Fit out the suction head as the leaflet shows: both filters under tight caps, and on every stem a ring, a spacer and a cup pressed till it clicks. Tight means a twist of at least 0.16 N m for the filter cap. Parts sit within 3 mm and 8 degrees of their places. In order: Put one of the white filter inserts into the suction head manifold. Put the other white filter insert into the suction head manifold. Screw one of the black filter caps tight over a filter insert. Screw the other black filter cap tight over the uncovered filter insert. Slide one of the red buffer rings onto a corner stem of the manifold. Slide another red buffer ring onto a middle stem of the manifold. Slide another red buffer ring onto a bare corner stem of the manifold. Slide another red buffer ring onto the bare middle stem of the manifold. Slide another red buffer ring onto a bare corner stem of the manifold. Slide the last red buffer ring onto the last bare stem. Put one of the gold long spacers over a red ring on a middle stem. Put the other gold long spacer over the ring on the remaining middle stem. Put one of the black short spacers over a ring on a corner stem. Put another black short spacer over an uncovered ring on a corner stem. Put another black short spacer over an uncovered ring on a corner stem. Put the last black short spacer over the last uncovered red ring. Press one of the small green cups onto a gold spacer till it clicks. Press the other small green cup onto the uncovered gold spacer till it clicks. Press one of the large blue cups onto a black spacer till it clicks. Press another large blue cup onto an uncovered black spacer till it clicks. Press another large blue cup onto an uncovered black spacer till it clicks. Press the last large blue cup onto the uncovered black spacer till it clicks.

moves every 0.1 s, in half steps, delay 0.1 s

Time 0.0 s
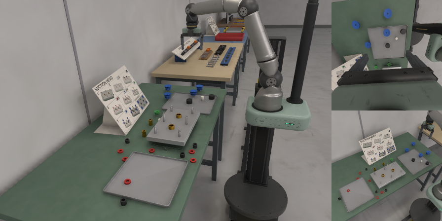C526 R541592652500600500594500466110e605530588

hold
B504500500
B514500500
B528500500
B541500500
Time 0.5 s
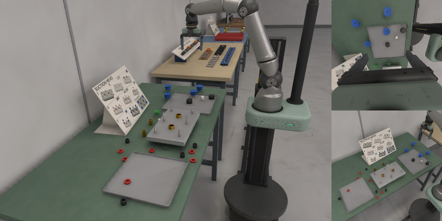C526 R539592647500600500594500466110e603531582

B551500500
B557499500
B560499500
B560500500
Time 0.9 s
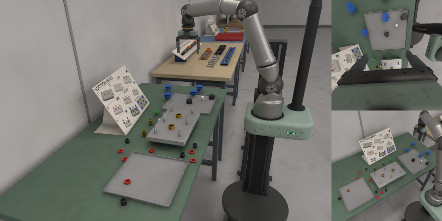C526 R531592627500600500594500466110e597530566

B557500500
B549500500
B539500500
B527500500
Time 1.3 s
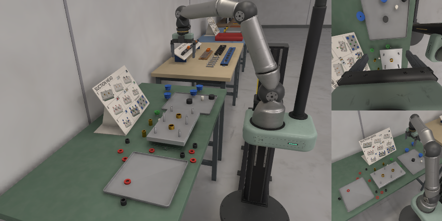C526 R523592604500600500594500466110e588530543

B514500500
B503500498
B499500493
B499500486
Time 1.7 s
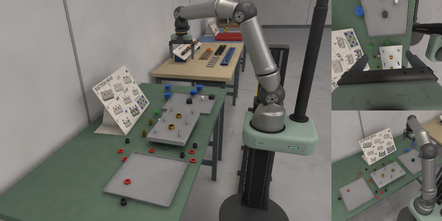C526 R522592601500600500594500465110e586530536

B500500480
B500500473
B501500467
B501500461
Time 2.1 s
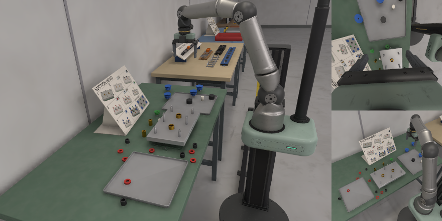C526 R527592607500600500591500459110e586530538

B500500455
B500500449
B500500444
B500500439
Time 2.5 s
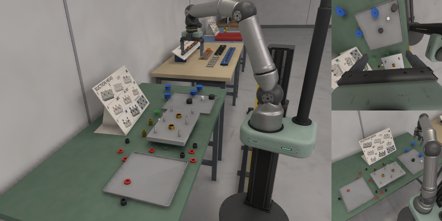C526 R539592620500600500584500446110e587531543

B500500435
B500500431
B500500428
B500500424
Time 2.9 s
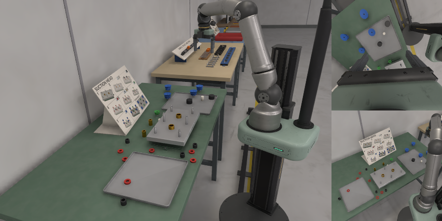C526 R563592637500600500570500428110e592531551

B500500421
B500500420
B500500419
B500500417
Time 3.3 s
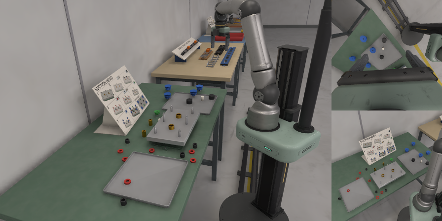C526 R587592647500600500553500415110e596531557

B500500416
B500500417
B500500418
B500500419
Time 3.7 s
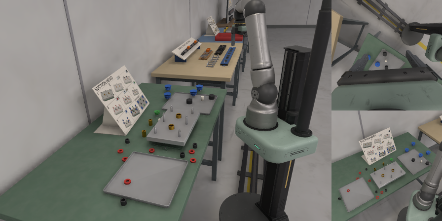C526 R618592652500600500529500404110e604531562

B500500420
B500500422
B500500426
B500500429
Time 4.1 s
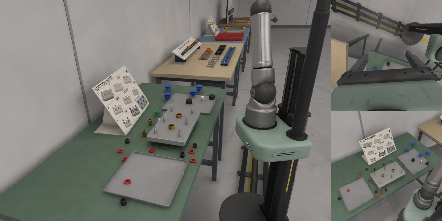C526 R648592650500600500505500400110e613531566

B500500433
B500500437
B500500441
B500500446
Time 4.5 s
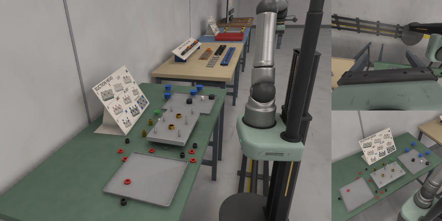C526 R672592642500600500485500401110e620531567

B500500452
B500500458
B500500463
B500500469
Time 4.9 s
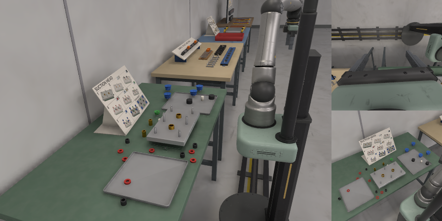C526 R689592633500600500470500405110e627531567

B500500476
B500500483
B500500490
B500500496
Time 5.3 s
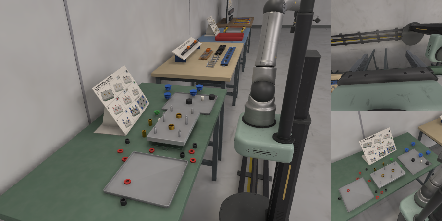C526 R694592629500600500465500406110e629530567

hold
hold
R489504501500500500460
R473512502500500500460
R449522504500500500460
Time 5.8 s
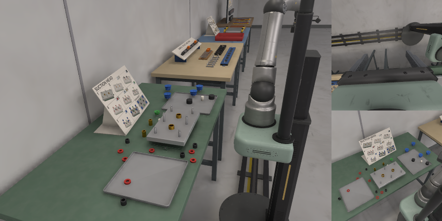C526 R694592629500600500465500407108e629530566

R430530507500500500461
R414536507
R407540507
R403542509
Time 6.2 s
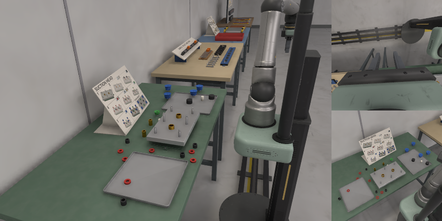C526 R679598631500600500464500407038e623527560

R401542510
R404542510
R403542509500498500500
R404542507
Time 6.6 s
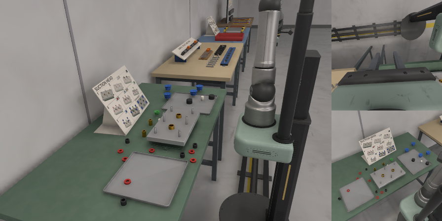C526 R658608632500600500464500407038e618526554

R404542507
R403542509
R403542509
R403542509
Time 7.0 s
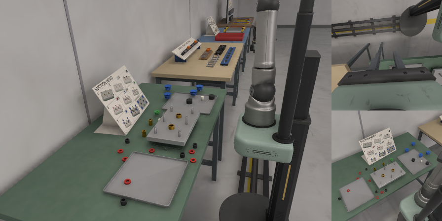C526 R636617634501600500465500406038e615525553

R403542509
R403542509
R404542510
R404542510
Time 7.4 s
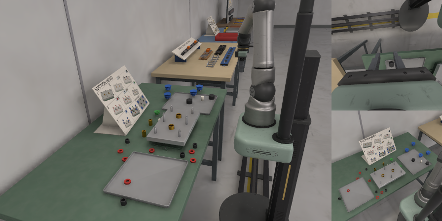C526 R615627636501600500465500406038e611526556

R403542509
R403542509
R403542509502498501500
R403542509
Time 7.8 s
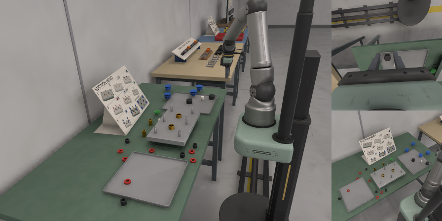C526 R593636638501600500465500406038e604528563

R404542507
R403544509
R406544508
R416544508
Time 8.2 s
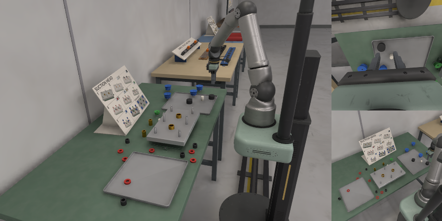C526 R572646639500600500466500406038e595533571

R430544507
R459536504
R484526501
R500514500
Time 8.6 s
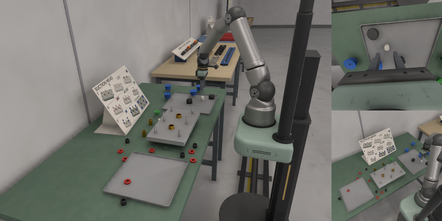C526 R557655641500600500466500406038e586538577

R500508500
hold
hold
hold
